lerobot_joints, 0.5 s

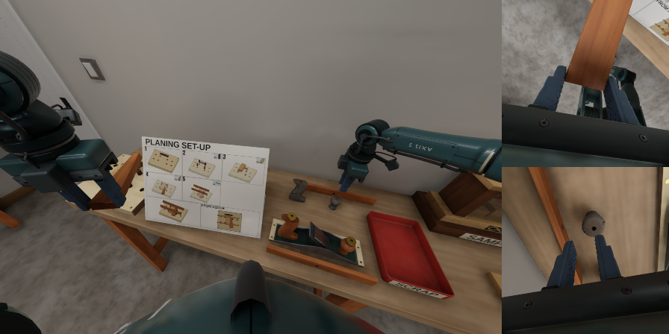R joints 91 52 -103 84 -88 77 -40, 516 -325 115, 0 1 -100, -95 32 0, 25. L joints 130 74 -109 131 -69 98 -114, 310 283 293, 0 0 -100, 16 -99 0, 48. Torso joints 475. Base. Head 0 41. Camera 113 0 551, 75 0 -66, 0 -100 0
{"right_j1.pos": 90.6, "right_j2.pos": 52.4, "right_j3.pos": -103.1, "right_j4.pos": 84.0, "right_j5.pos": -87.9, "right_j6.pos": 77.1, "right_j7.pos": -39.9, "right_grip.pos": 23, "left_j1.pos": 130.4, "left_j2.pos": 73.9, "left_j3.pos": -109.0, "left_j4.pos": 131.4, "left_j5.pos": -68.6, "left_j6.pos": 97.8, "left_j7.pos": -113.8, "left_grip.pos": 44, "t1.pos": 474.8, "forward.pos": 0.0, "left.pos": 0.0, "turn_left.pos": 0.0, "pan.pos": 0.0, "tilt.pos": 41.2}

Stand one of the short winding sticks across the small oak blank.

{"right_j1.pos": 85.2, "right_j2.pos": 44.0, "right_j3.pos": -102.2, "right_j4.pos": 65.9, "right_j5.pos": -86.6, "right_j6.pos": 73.8, "right_j7.pos": -49.4, "right_grip.pos": 23, "left_j1.pos": 130.5, "left_j2.pos": 73.9, "left_j3.pos": -109.0, "left_j4.pos": 131.4, "left_j5.pos": -68.6, "left_j6.pos": 97.8, "left_j7.pos": -113.8, "left_grip.pos": 35, "t1.pos": 474.8, "forward.pos": 0.0, "left.pos": 0.0, "turn_left.pos": 0.0, "pan.pos": 0.0, "tilt.pos": 41.1}
